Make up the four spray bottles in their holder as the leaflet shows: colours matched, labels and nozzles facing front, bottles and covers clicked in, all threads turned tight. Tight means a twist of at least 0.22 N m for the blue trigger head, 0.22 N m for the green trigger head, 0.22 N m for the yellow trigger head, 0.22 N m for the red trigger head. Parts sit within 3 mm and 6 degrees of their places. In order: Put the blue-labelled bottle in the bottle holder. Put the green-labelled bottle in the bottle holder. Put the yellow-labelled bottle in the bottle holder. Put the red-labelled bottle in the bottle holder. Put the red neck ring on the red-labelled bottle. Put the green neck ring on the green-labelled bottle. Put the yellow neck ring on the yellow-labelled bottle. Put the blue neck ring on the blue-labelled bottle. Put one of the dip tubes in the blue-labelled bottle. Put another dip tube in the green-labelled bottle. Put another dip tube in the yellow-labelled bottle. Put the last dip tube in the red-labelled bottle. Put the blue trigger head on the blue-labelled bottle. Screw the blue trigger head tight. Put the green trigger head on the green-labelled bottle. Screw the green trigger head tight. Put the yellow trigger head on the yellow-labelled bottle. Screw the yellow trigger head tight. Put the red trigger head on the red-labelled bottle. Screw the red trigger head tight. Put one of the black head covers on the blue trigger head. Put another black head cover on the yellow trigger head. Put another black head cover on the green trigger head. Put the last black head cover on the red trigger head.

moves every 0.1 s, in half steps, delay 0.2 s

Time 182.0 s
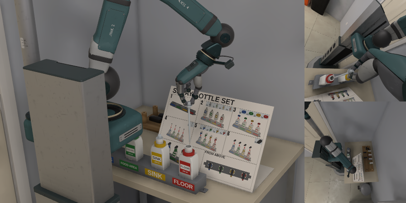C522 R525643600497599510404500473002t515533624i516556625m507545564e480540596

R500510500499500501500
R497520500
R497526500499500501500
R500532500
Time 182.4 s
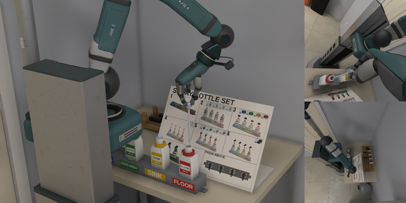C522 R525644600497599510404500473002t515533624i516556625m507545564e481540597

R500546500
R501560499
R501570499
R500576500
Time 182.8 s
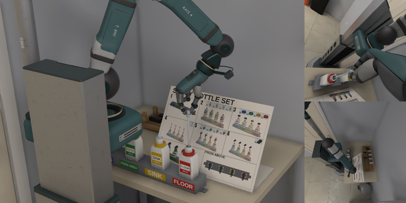C522 R525652600496599510404499473002t515533624i516556625m507545564e486541597

R500578500
R500574500
R499562499
R499550499
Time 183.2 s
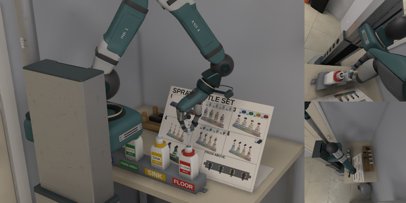C522 R525669600496599510404499473002t515533624i516556625m507545564e497546599

R500536500
R500524500
R500514500
R500508500
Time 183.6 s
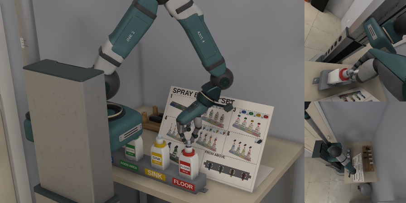C522 R525678600496599510404499473002t515533624i516556625m507545564e505551600

hold
hold
hold
Rt500504499i500496499
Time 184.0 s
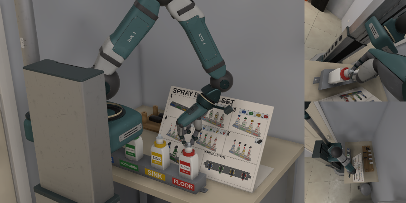C522 R525680600496599510404499473002t515534624i516556625m507545564e507553600

Rt500499500i500499500
Rt500498500i500502500
Rt500496500i500504500
hold
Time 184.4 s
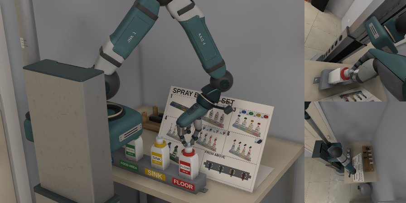C522 R525680600497599510404499473003t515533624i516557626m507545564e507552600

hold
Ri499504500m500500502
Rm500499507
Rt500497501i499506500
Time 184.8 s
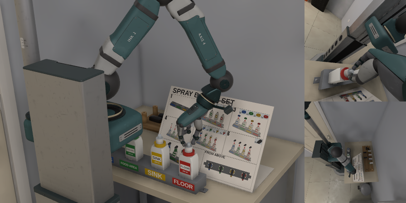C522 R525680600497599510404499473008t515530624i516561626m507545563e507552600

R500496500m500500503
R500488500t500497500m499500502
R500476500m499500502
R499476499
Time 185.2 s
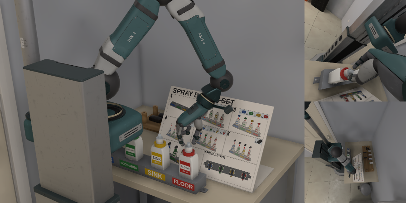C522 R525679600497599510404499473013t515527625i515567626m507544569e507552600

R499486499m500500502
Rm500500502
Rm500500502
Rm500500502
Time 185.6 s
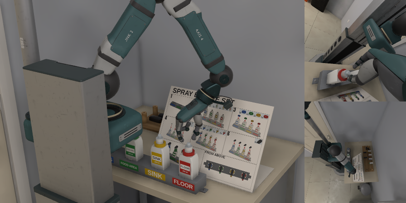C522 R525676600497599510404499473014t515526624i515568626m506543572e504550600

R500496500
R500486500e501486501
R500472500e503472500
R500458500e500460500
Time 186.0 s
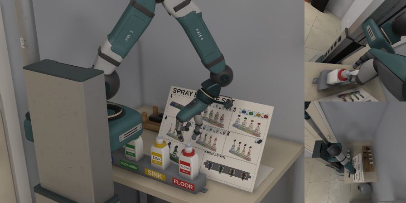C522 R525675600497599510404499473014t515526624i515568626m506543574e503550600

R500448500e493454499
R500448500e493454499
R500456500e499458499
R500460500e503460500
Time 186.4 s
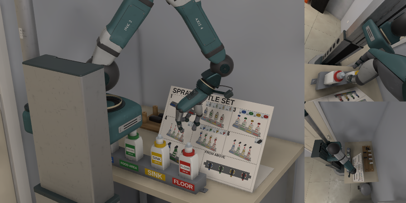C522 R525665600497599510404499473014t515526624i515568626m506543574e503542600

R500458500e501458499
R500458500e503458500
R500456500e501456499
R500456500e501456499
